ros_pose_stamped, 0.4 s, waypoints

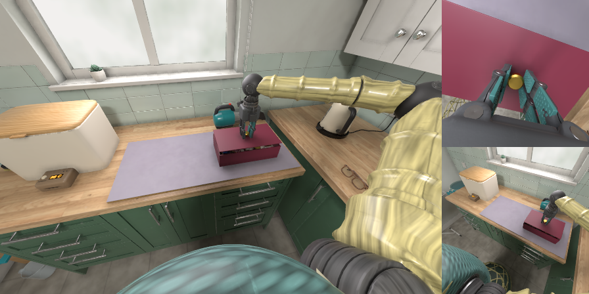R 644 -356 137, 0 0 -100, -14 -99 0, 27. Base. Head -20 42. Camera 129 -30 582, 69 -26 -67, -35 -94 0
pose: {position: {x: 0.6440, y: -0.3557, z: 0.1368}, orientation: {x: 0.998, y: -0.069, z: 0.000, w: 0.001}}
gripper: {position: 0.0274}
base: {forward: 0.0000, left: 0.0000, turn_left: 0.000}
head: {pan: -0.354, tilt: 0.736}

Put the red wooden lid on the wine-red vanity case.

pose: {position: {x: 0.6430, y: -0.3536, z: 0.1325}, orientation: {x: 0.998, y: -0.069, z: 0.000, w: 0.001}}
gripper: {position: 0.0186}
base: {forward: 0.0000, left: 0.0001, turn_left: 0.000}
